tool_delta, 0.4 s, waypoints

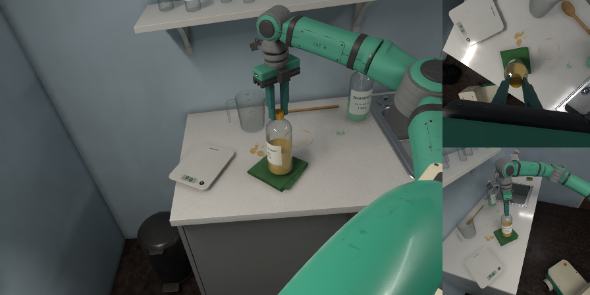R 94 575 854, 0 100 0, 89 0 46, 33. Camera 825, -9 62 78, 99 14 0

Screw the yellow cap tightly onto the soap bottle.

R501500501500500513490
